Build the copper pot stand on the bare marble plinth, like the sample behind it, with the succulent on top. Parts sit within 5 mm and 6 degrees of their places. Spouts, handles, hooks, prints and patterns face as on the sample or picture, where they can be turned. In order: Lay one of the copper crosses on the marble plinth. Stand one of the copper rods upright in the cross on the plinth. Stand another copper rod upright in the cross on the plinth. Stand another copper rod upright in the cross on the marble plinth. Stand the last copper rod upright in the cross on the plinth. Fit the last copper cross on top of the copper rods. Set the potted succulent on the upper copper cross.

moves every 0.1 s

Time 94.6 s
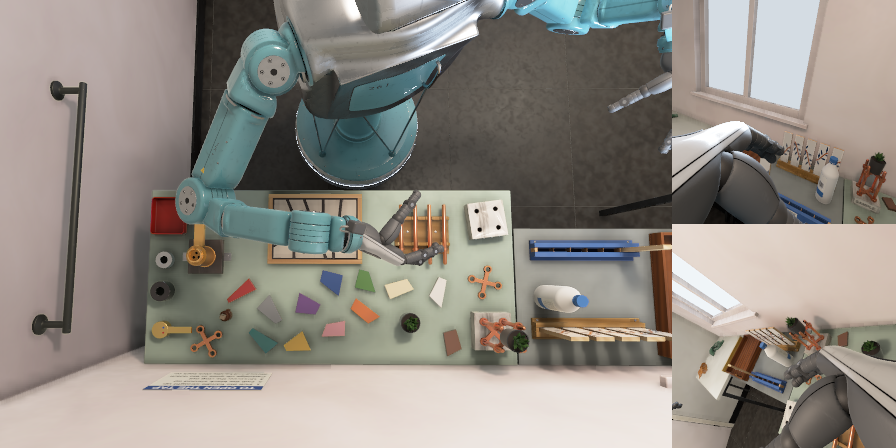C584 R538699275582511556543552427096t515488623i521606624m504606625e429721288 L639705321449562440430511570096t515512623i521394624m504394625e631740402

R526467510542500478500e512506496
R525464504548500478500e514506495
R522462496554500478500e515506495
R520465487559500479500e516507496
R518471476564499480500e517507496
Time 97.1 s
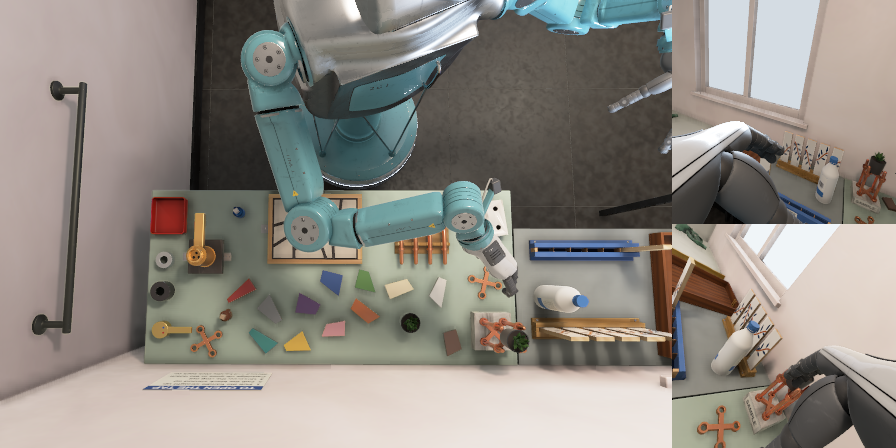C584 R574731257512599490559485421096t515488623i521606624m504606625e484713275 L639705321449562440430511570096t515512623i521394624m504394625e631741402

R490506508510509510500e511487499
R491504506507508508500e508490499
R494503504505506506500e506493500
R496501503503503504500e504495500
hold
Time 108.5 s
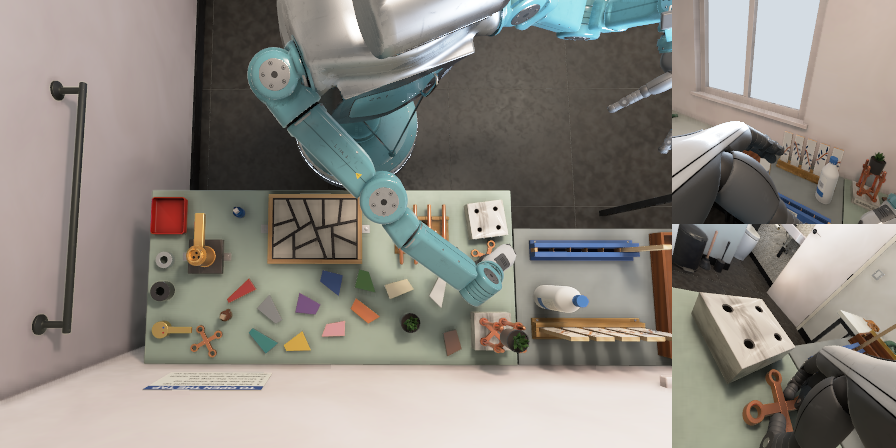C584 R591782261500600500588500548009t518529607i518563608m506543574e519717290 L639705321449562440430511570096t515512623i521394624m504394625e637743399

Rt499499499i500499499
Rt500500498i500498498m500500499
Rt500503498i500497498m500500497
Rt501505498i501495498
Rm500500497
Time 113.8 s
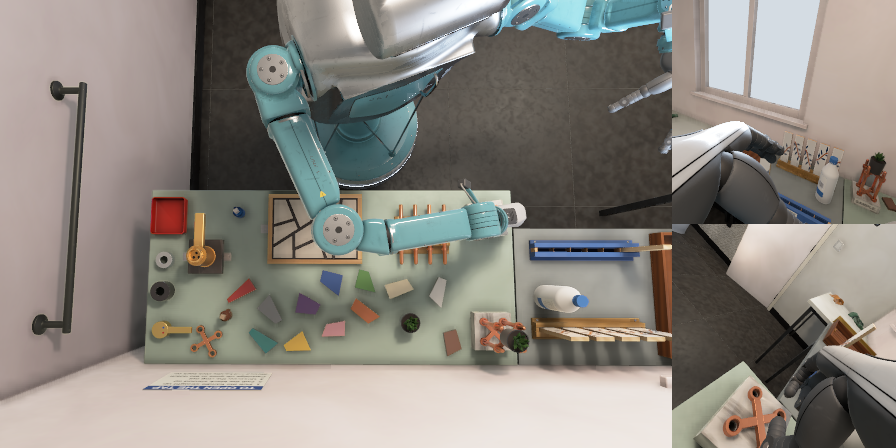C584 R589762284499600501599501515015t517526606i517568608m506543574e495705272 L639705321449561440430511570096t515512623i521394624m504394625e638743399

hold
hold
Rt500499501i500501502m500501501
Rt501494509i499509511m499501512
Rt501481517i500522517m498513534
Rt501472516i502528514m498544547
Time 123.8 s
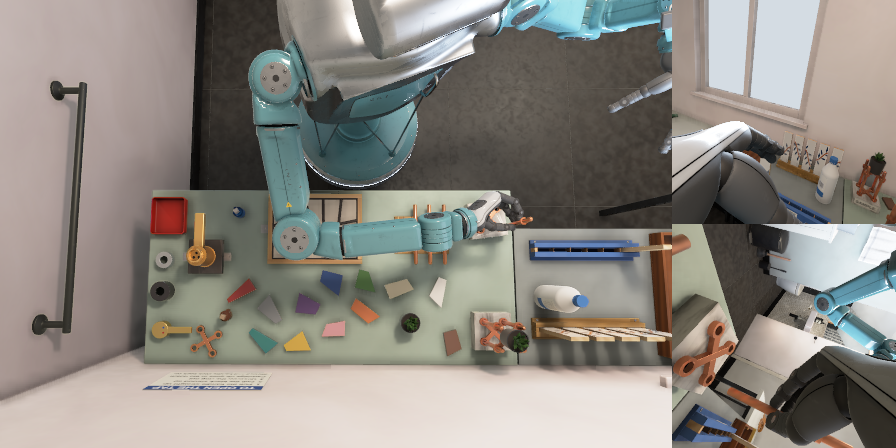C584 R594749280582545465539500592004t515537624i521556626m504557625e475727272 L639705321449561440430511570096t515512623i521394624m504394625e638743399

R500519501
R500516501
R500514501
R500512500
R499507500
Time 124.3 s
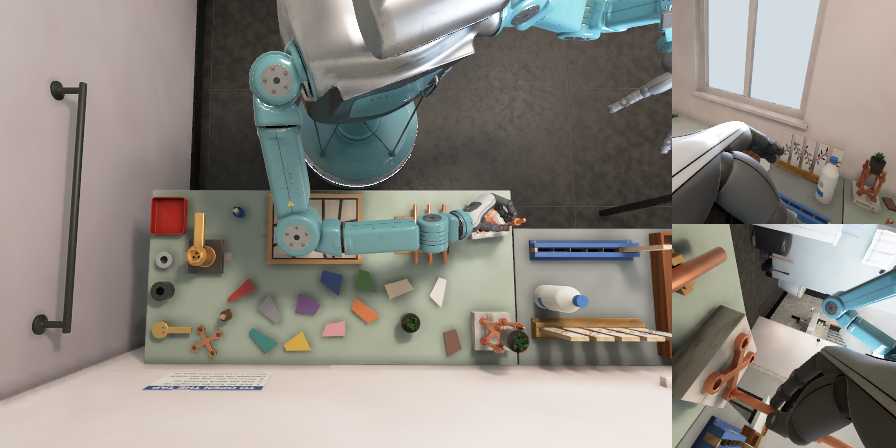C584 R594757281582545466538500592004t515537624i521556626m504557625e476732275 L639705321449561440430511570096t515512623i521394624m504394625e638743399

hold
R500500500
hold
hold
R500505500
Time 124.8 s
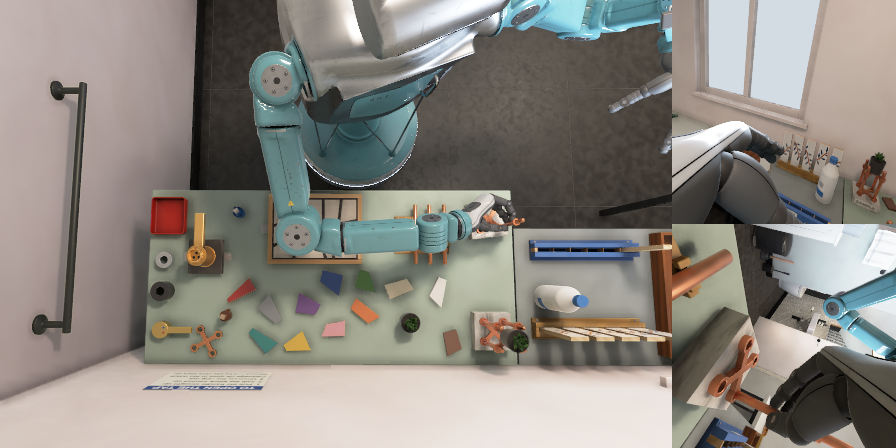C584 R594758281582545466538500592004t515537624i521556626m504557625e476732275 L639705321449562440430511570096t515512623i521394624m504394625e638743399

R500511500
R500514500
R500513500t500507498i500494498m500497499
Rt500502499i500498499m500499499
R500502500t500499500i500501500m500501500
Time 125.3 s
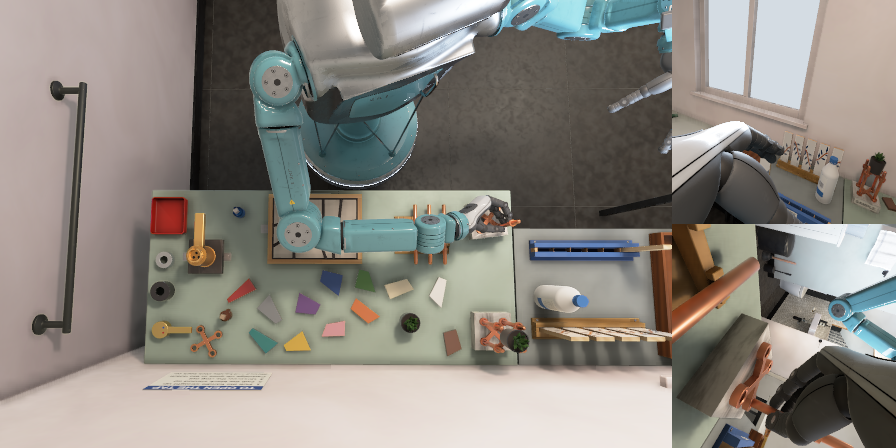C584 R594763281582545466538500592005t515537624i521556626m504557625e476736277 L639705321449562440430511570096t515512623i521394624m504394625e638743399

Rt500499500i500502500m500502500
Rt500499500i500502500m500502500
Rt500498500i500502500m500503500
Rt500497500i500503500m500503500
Ri500504500
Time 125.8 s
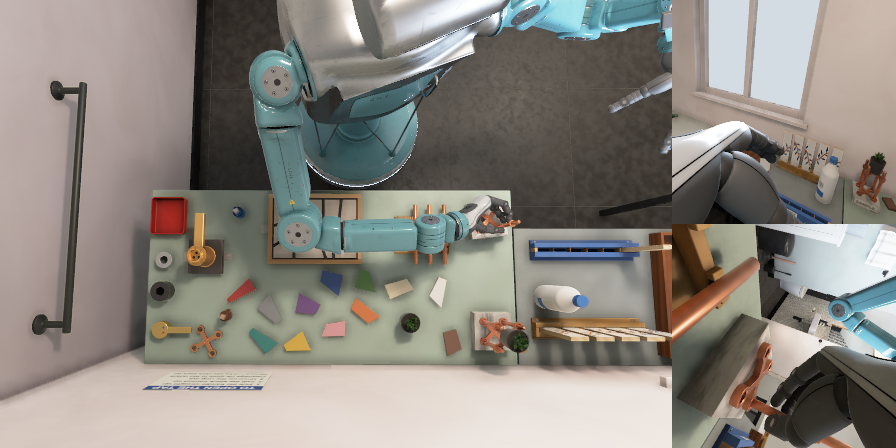C584 R594763281582545466538500592011t515534624i521559626m504561625e476736277 L639705321449562440430511570096t515512623i521394624m504394625e638743399

hold
Rt500499500i500501500
hold
hold
hold
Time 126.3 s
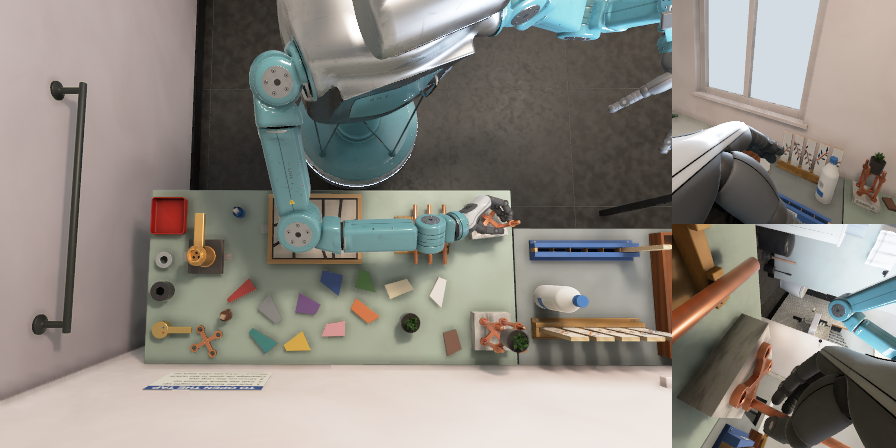C584 R594763281582545466538500592015t515532624i521562626m504562625e476736277 L639705321449561440430511570096t515512623i521394624m504394625e638743399

hold
hold
hold
hold
hold
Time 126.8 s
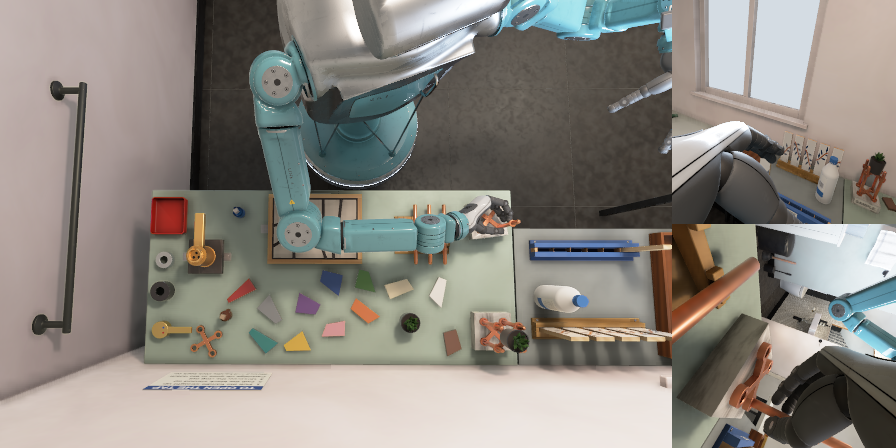C584 R594763281582545466538500592015t515532624i521562626m504562625e476736277 L639705321449561440430511570096t515512623i521394624m504394625e638743399

R493494503t500497500i500503500m500503500
R485486506
R479479508t500496500i500504500m500504500e479484490
R477477509502500501500
R478480507507502503500
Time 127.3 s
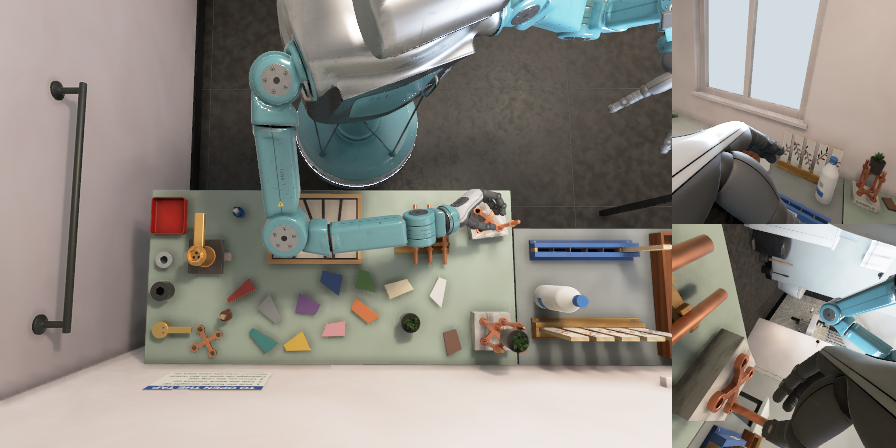C584 R586756284582546466539500592023t515528624i521566625m504566625e468730273 L639705321449561440430511570096t515512623i521394624m504394625e637743399

R481486503512504504500
R483490499515505505500
R483492498517506505500
R481494497517506506500
R480496495517506506500
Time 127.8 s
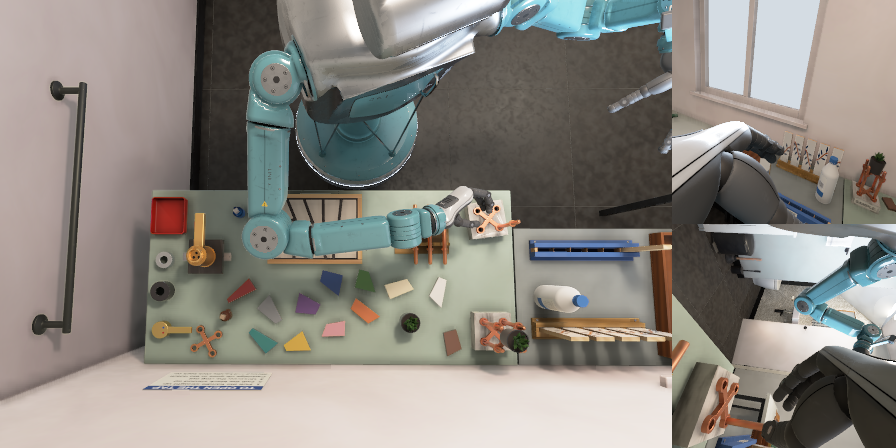C584 R576751284574561473548480585024t515528624i521566626m504566625e459728273 L639705321449561440430511570096t515512623i521394624m504394625e637743399

R479498493517506506500
R478499493517506505500
R477500492516505505500
R477501491516505506500e480497503
R477502490517506506500e481496503
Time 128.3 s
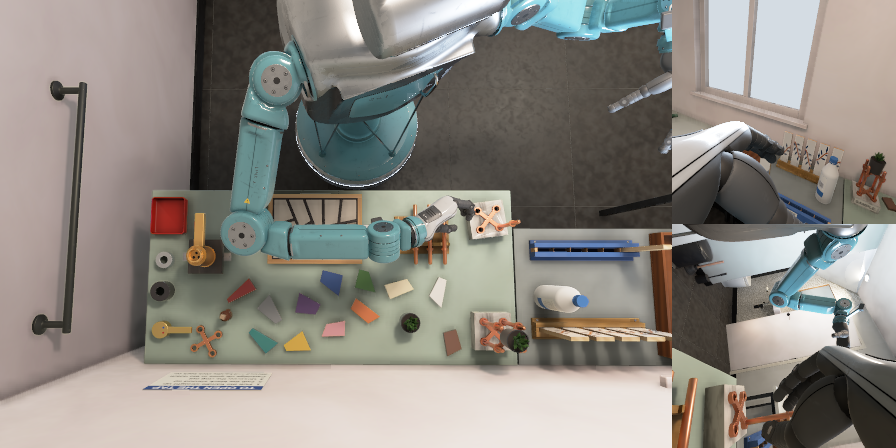C584 R564751281565575486559461570024t515528624i521566626m504566625e449727274 L639705321449561440430511570096t515512623i521394624m504394625e638743399

R477503490517506506500
R477505490517506506500
R477506490516506506500
R478506490516506505500
R479507491517506505500
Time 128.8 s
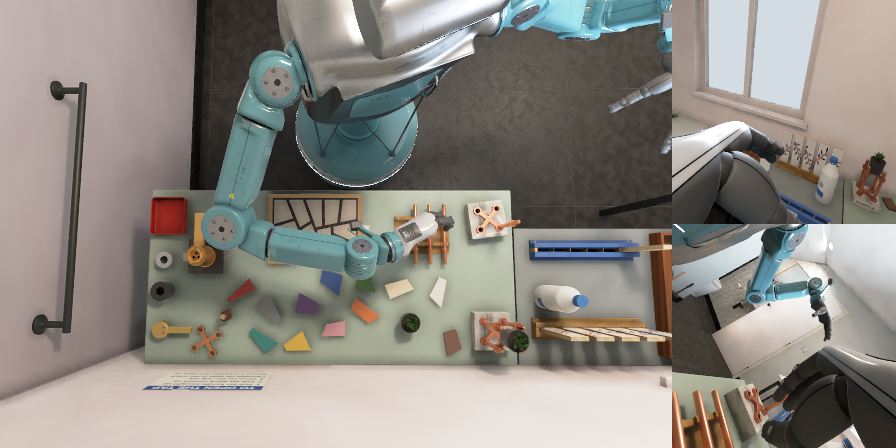C584 R551754277557582504571449549024t515528624i521566626m504566625e439727278 L639705321449561440430511570096t515512623i521394624m504394625e638743399

R481509491517506506500
R482510492516506506500
R484509492516506506500
R486510493517506506500e494498503
R489511495517506506500
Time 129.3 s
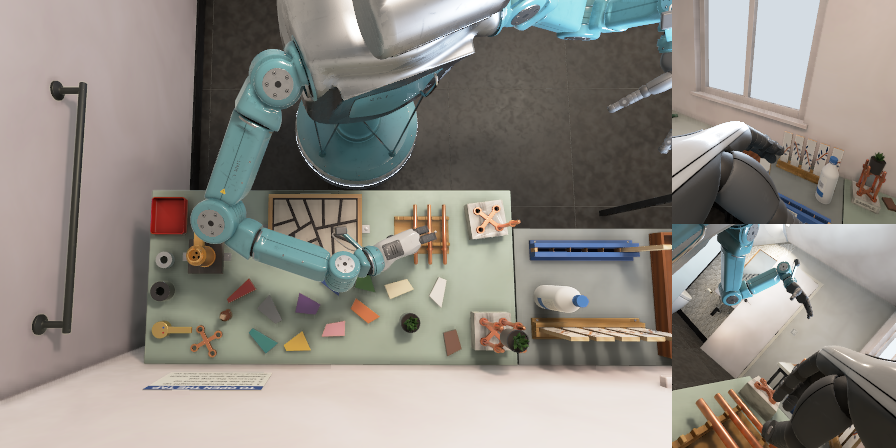C584 R541758273549584524581446524024t515528624i521566626m504566625e434727280 L639705321449561440430511570096t515512623i521394624m504394625e638743399

R491511496516506506500
R493512498515505505500
R496512499514505505500
R500512502510504504500
R502511503506502502500
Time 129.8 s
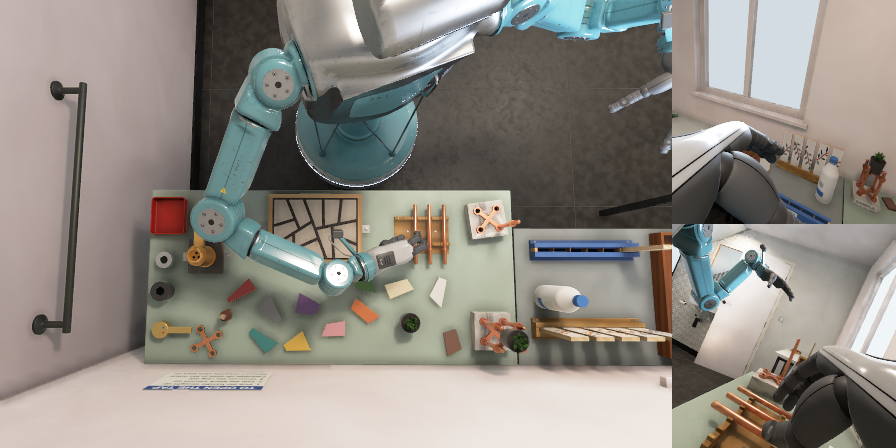C584 R538764273545579541586450502024t515528624i521566626m504566625e434729282 L639705321449561440430511570096t515512623i521394624m504394625e637743399

R502507502
R501503501
R500500500500500500500
hold
R500500500
R502503502
R505509505
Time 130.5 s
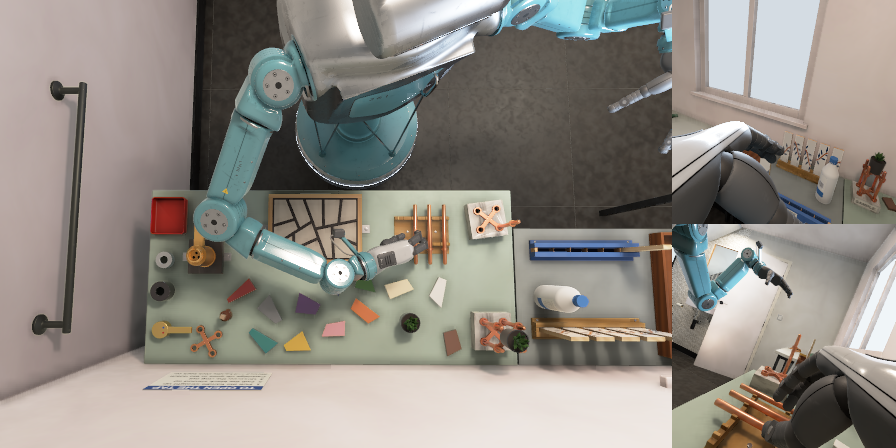C584 R539767274545579543587450500024t515528624i521566626m504566625e435731282 L639705321449562440430511570096t515512623i521394624m504394625e637743399

R508514508500501500500t500501500i500499500
R509516508t501505499i500496499m501498499
R508514508t500502500i500497500m501498500e506506500
R506512506t500501500i500499500m500499500e505504499
R504507504t500504499i500497499m500499500
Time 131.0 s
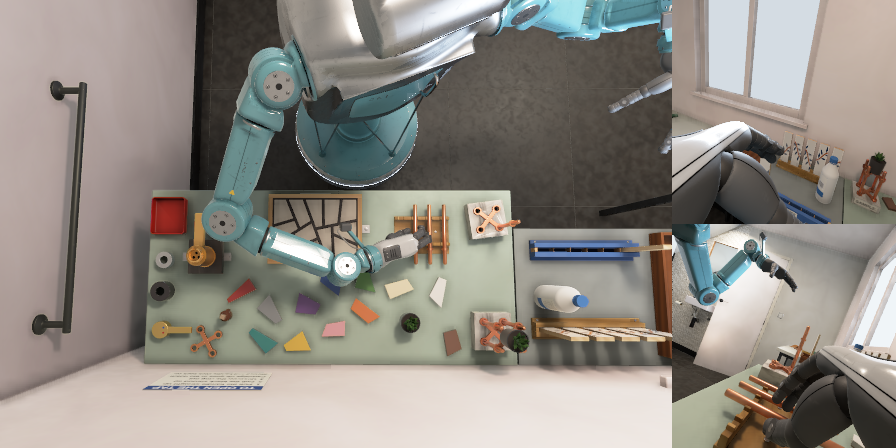C584 R543774278545578542587450500019t515530624i521563625m504565625e437734283 L639705321449562440430511570096t515512623i521394624m504394625e638743399

R502504502t500499500i500499500m499500500
Rt500502500i500498500m500499500
R500500500t501505499i500496499m500498499
Rt500502501i500497500m500496500
Rt500502501i500497501m500496501
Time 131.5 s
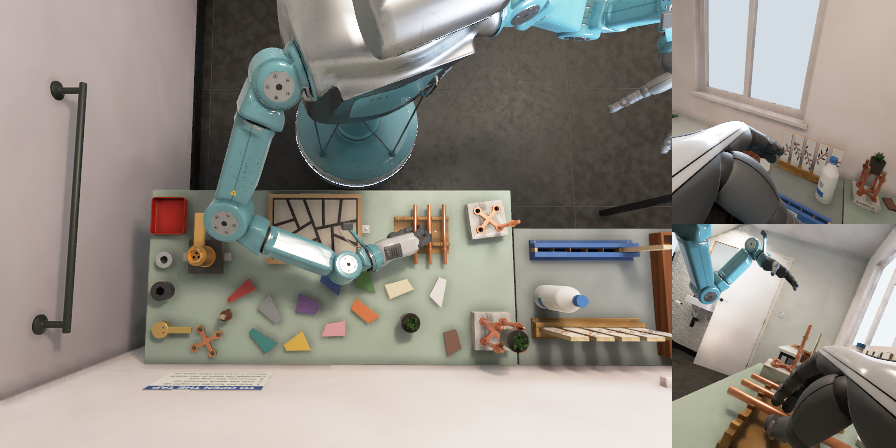C584 R544775278545578542587450500011t516535623i521559624m504563625e438735283 L639705321449562440430511570096t515512623i521394624m504394625e638743399

Rt499501501i500498501m500496501
Rt500504500i500496500m500495500
Rt500505500i500494500m500494500
Rt500501500i500499500m500494500
Rt500503499i500498499m500499499
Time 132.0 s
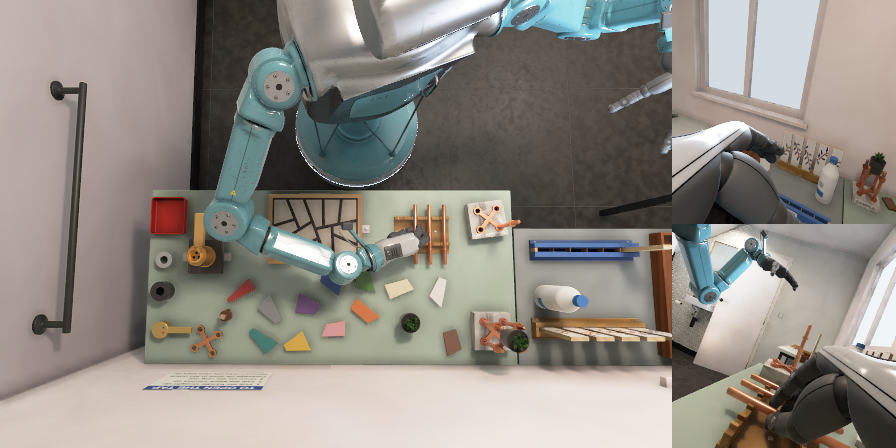C584 R544774278545578542587450500006t515536625i521556626m504557627e438735283 L639705321449561440430511570096t515512623i521394624m504394625e638743399

Rt501507498i500495498m500499498
Rt501511496i499493497m501498497
Rm501496498
Rt501511496i499492497m500495498
Rt501510497
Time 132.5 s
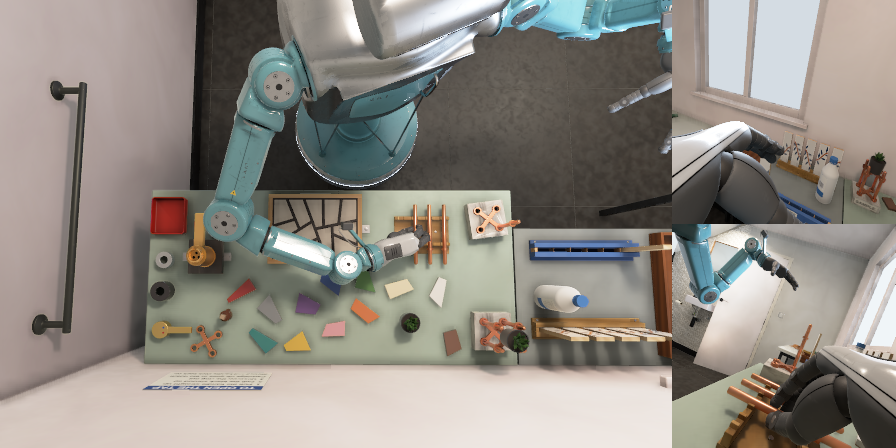C584 R544775278545579542587450500004t515537624i521556625m504557625e438735283 L639705321449561440430511570096t515512623i521394624m504394625e638743399

hold
hold
R500490500
R500479500499500500500
R502472501495498498500
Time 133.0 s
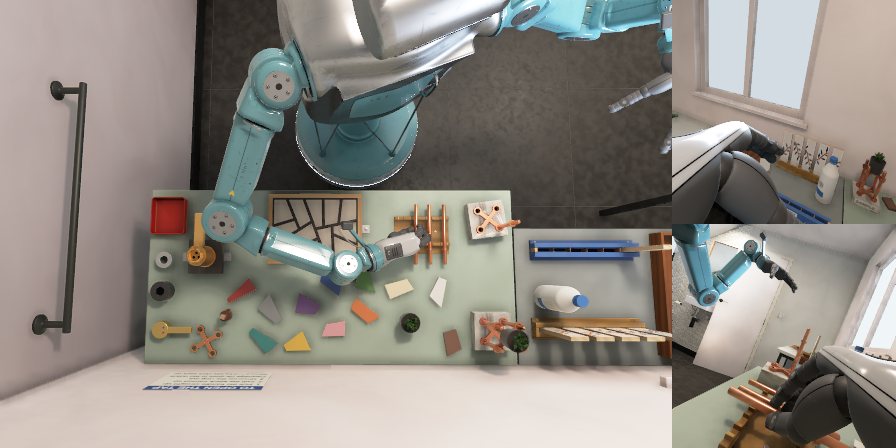C584 R544770278545579542587450500004t515537624i521556625m504556625e437733282 L639705321449561440430511570096t515512623i521394624m504394625e638743399

R504472502490496497500
R507475503486495495500
R510479504484494494500
R514481506483494494500e506490492
R516481507483494494500
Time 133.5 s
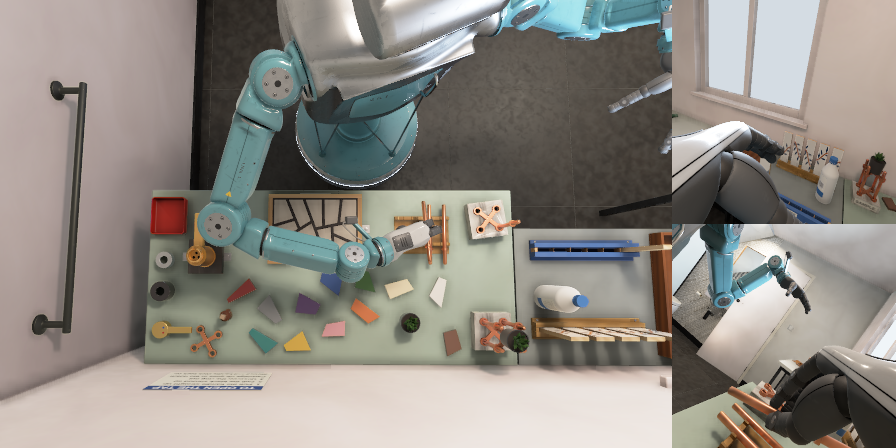C584 R548758279549583526581446521004t515537624i521556625m504556625e438727279 L639705321449562440430511570096t515512623i521394624m504394625e638743399

R518482507483494494500
R520482507483494494500
R522483508483494494500
R523484509483494494500
R525485509483494494500
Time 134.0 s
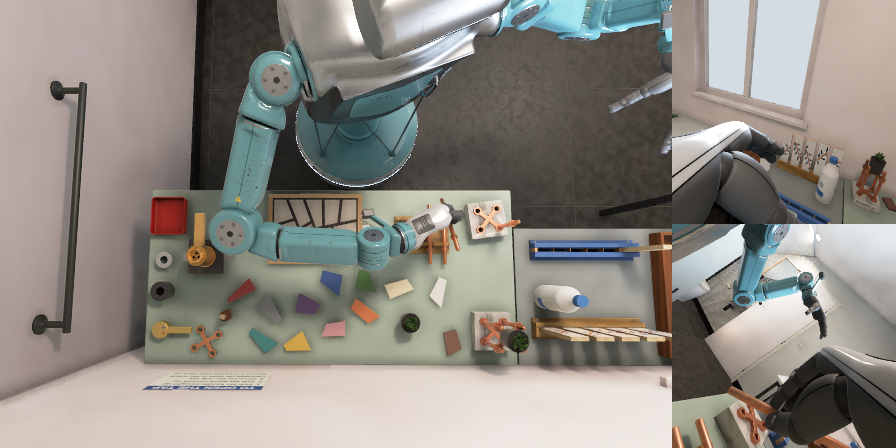C584 R559749283556583505572448546004t515537624i521556625m504556625e446724274 L639705321449562440430511570096t515512623i521394624m504394625e638743399

R526485509483494494500e523488490
R526487510483494494500
R525489509482494494500
R525491509483494494500
R525492508483494494500
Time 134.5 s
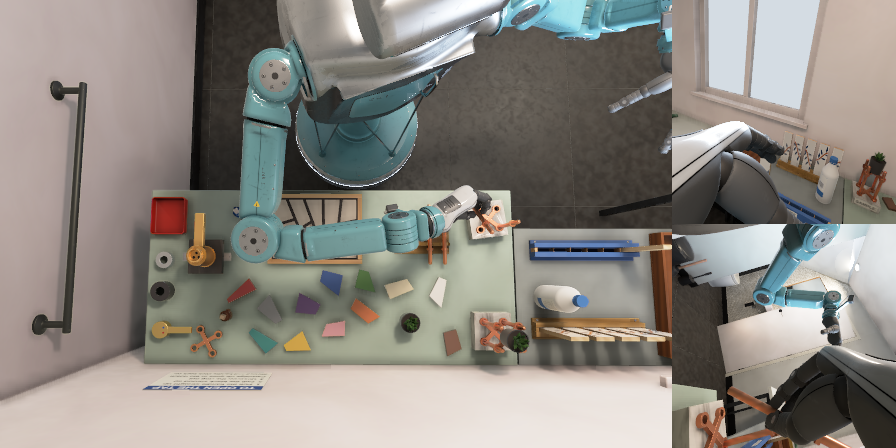C584 R574742287565575487560460569004t515537624i521556625m504556625e458719270 L639705321449562440430511570096t515512623i521394624m504394625e637743399

R524494508483494494500
R523496508483494494500t500511497m501497499
R522498508483494494500
R520500507483494494500e519495499
R517503506483494494500
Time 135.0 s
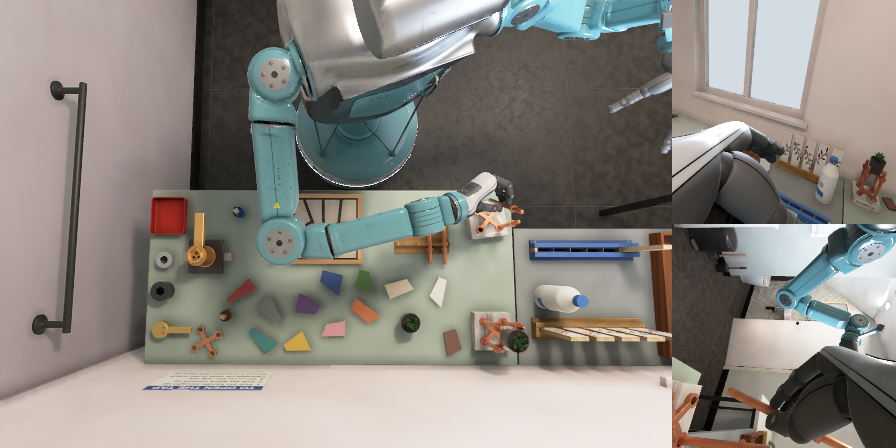C584 R586740290575561473548478585004t515537625i521556625m504557626e470717269 L639705321449562440430511570096t515512623i521394624m504394625e637743399

R515506505483494494500
R512509504483495495500
R509511504485495495500
R506514502490497496500
R504516501495498498500
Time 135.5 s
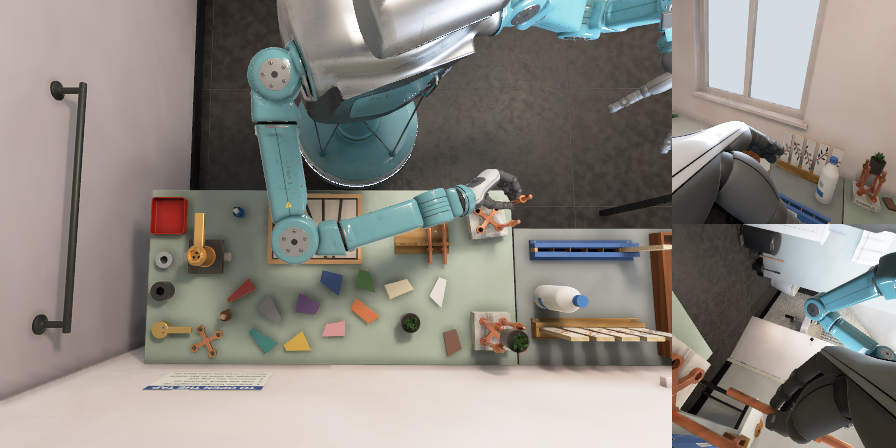C584 R592745292582545466539499592004t515537625i521556625m504557626e475719270 L639705321449562440430511570096t515512623i521394624m504394625e637743399

R502511501
R500504500
hold
hold
hold
R499509501
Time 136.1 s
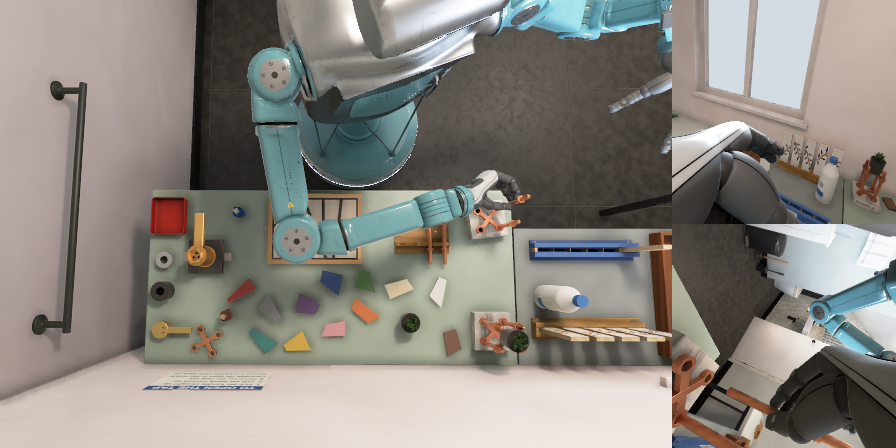C584 R593747292583544466538500592004t515537625i521556625m504557626e475720270 L639705321449562440430511570096t515512623i521394624m504394625e637743399

R499517501501501500500
R499519501
R500516501
R500514501
R500512500
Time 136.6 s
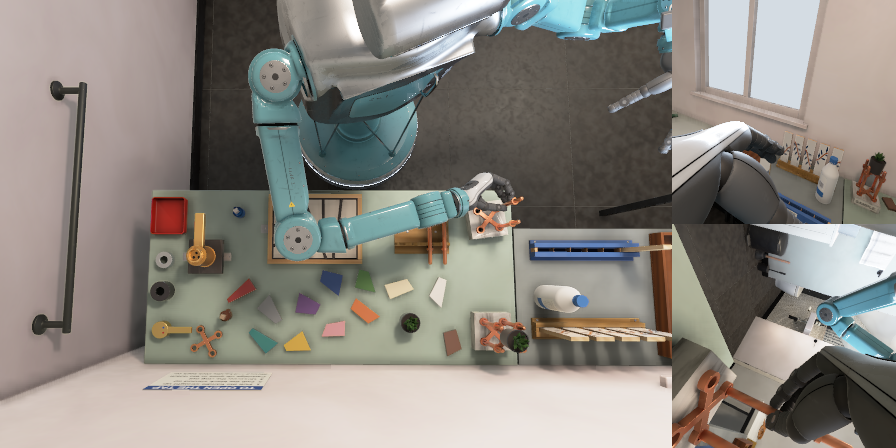C584 R593756292583544465539499592004t515537625i521556625m504557626e475725272 L639705321449561440430511570096t515512623i521394624m504394625e637743399

R499507500
hold
hold
R500500500
hold
R500503500
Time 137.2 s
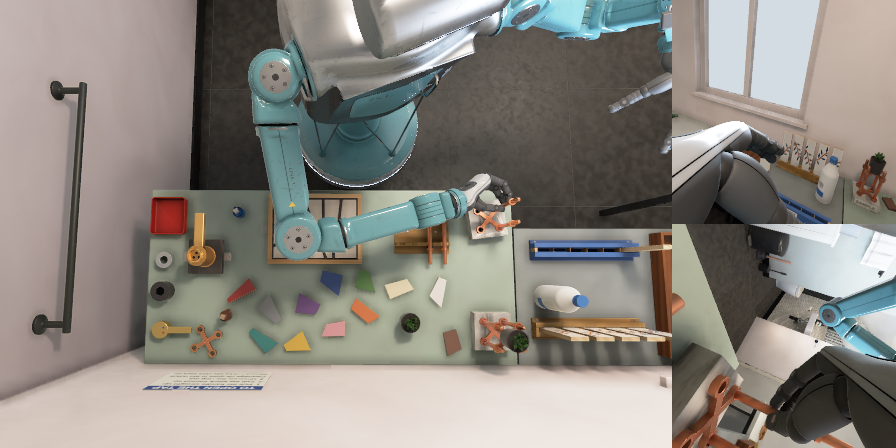C584 R592758292583544465539499592004t515537625i521556625m504557626e475726272 L639705321449562440430511570096t515512623i521394624m504394625e637743399

R500508500
R500512500
R500514500
R500511500t500505498i500496499m500498499
Rt499500500i500499500m500499500
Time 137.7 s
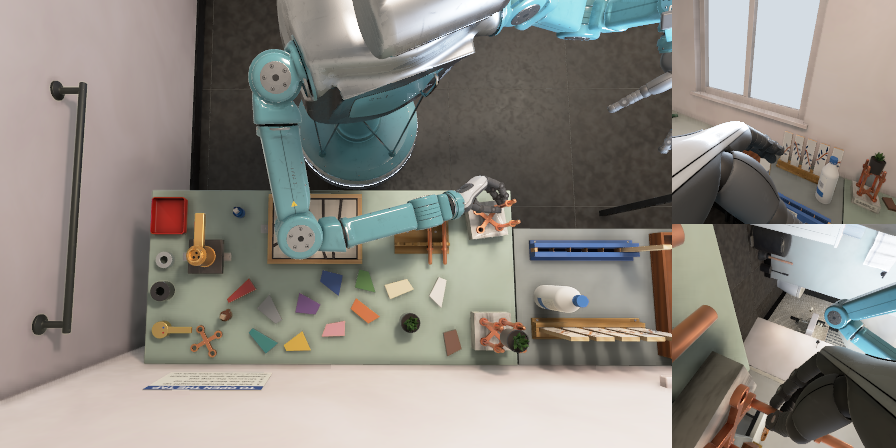C584 R592764292583544465539499592005t515537625i521556626m504557626e475727273 L639705321449562440430511570096t515512623i521394624m504394625e637743399

Rt500499500i500501500m500501500
Rt500499500i500502500m500502500
Rt500498500i500502500m500503500
Rt500497500i500503500m500503500
hold
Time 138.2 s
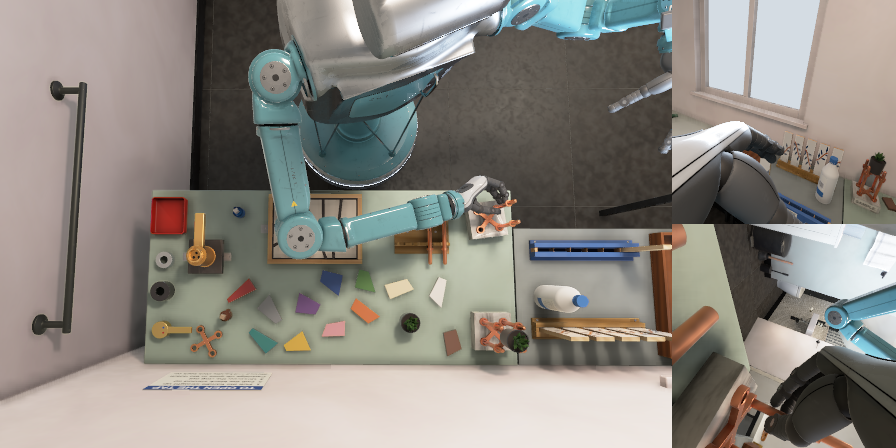C584 R592764292583544465539499592012t515533625i521559626m504560626e475727273 L639705321449562440430511570096t515512623i521394624m504394625e637743399

hold
hold
hold
hold
hold
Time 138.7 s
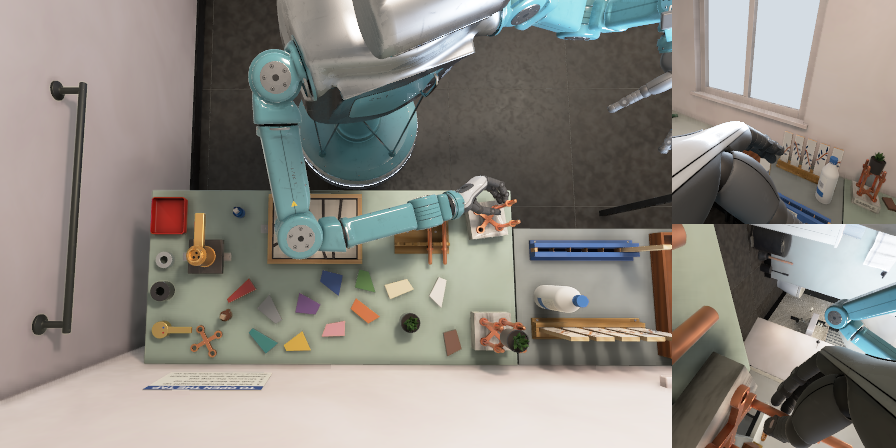C584 R592764292583544465539499592014t515532625i521560626m504561626e475727273 L639705321449561440430511570096t515512623i521394624m504394625e637743399

hold
hold
hold
hold
hold
R494493503t501497500i500504500m500503500
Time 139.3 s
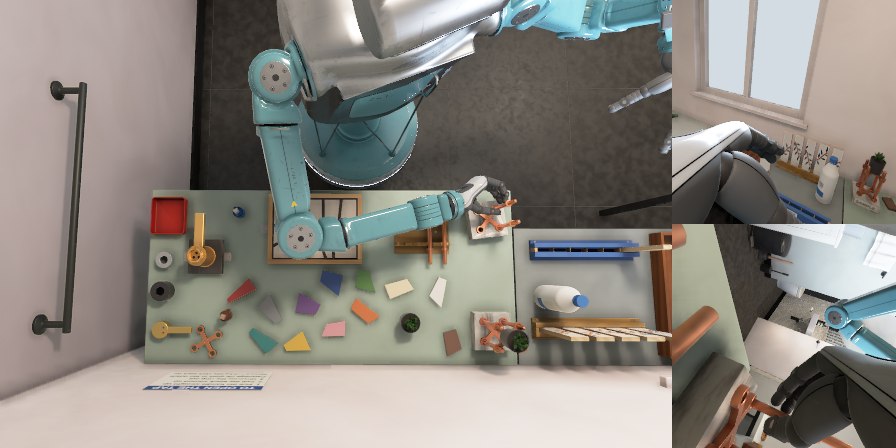C584 R592763293583544465539499592014t515532625i521560626m504561626e475727273 L639705321449561440430511570096t515512623i521394624m504394625e637743399

R486486506t501499500i500502500m500501500
R479480508t500496500i500505500m500504500
R477478509501501500500
R479481506507502502500
R483487502512504504500
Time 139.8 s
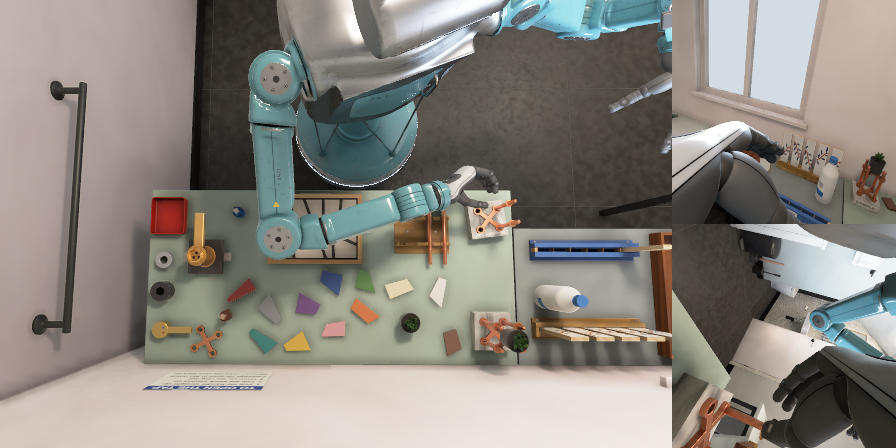C584 R582754296581548466541494591023t515528625i521566626m504566626e465729273 L639705321449561440430511570096t515512623i521394624m504394625e637743399

R486491498515505505500
R486493495517506506500
R485495493517506506500
R484497491517506505500
R483498489517506505500
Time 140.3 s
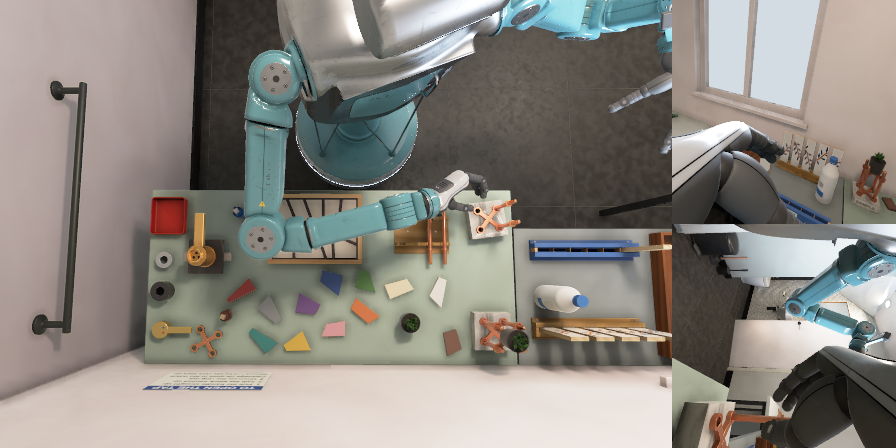C584 R573751293572565475553472580023t515528625i521566626m504566626e458726272 L639705321449561440430511570096t515512623i521394624m504394625e637743399

R483499488517505506500
R483500487516505506500
R482501486516506506500
R482503485517506506500
R482504485517506505500
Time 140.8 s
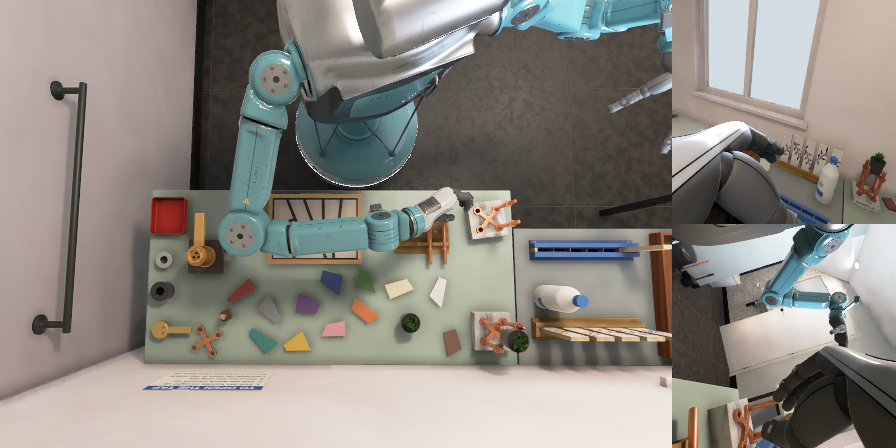C584 R563752287563577491564456563023t515528625i521566626m504566626e449725274 L639705321449561440430511570096t515512623i521394624m504394625e637743399

R482505485516505505500
R483505484516505506500
R484506484516506506500
R484507485517506506500
R485508486517506506500
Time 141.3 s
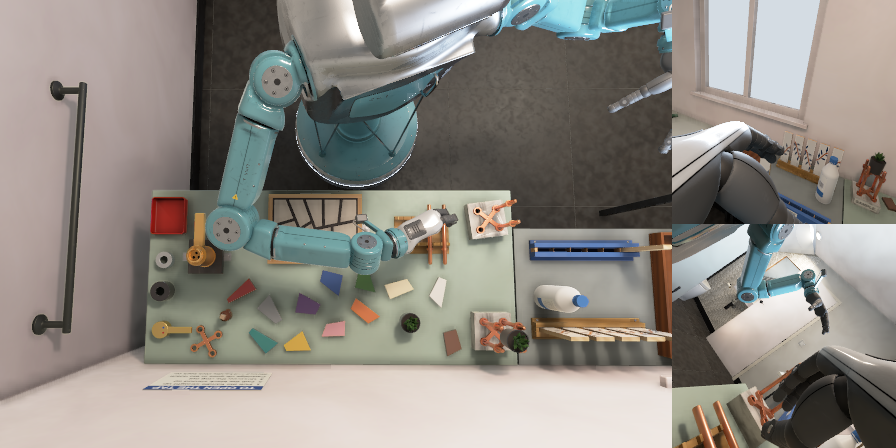C584 R554756279554583509574447541023t515528625i521566626m504566626e442727277 L639705321449561440430511570096t515512623i521394624m504394625e637743399

R487508487516506506500e493500502
R489509488516506506500e495500502
R490510488517506505500e497501502
R491510490517506505500e499503502
R493511492516506506500
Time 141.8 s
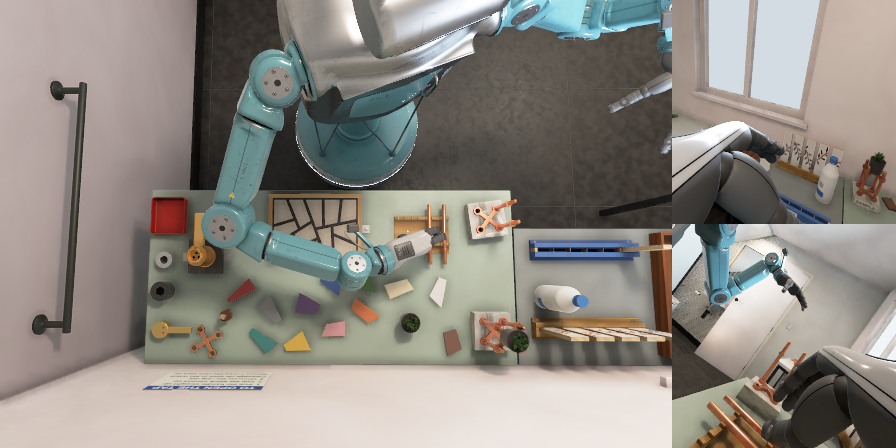C584 R548761274548582529583446515023t515528625i521566626m504566626e439728278 L639705321449562440430511570096t515512623i521394624m504394625e638743399

R496511494515505506500
R498510497514505505500
R500511500510503504500
R502511501506502502500
R502507501503501501500
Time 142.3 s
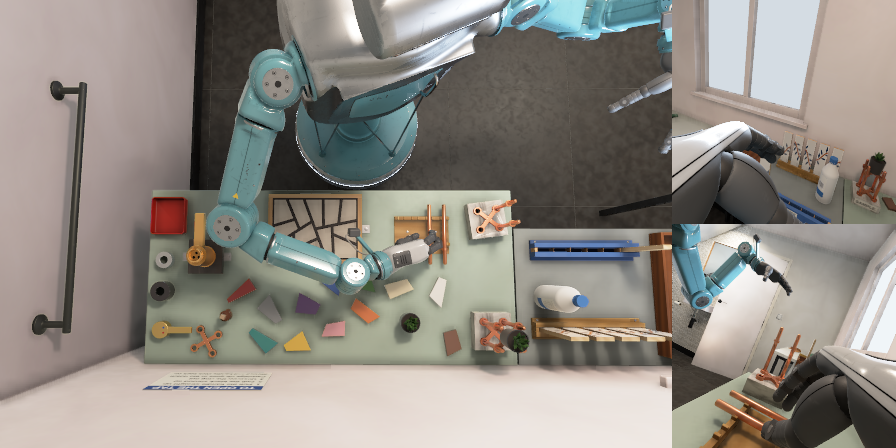C584 R547766274545579542587450500023t515528625i521566626m504566626e441731279 L639705321449561440430511570096t515512623i521394624m504394625e638743399

hold
hold
hold
R504506503
R508512506t500503500i500496500m500497500
R509516507t501507499i500496499m500497499
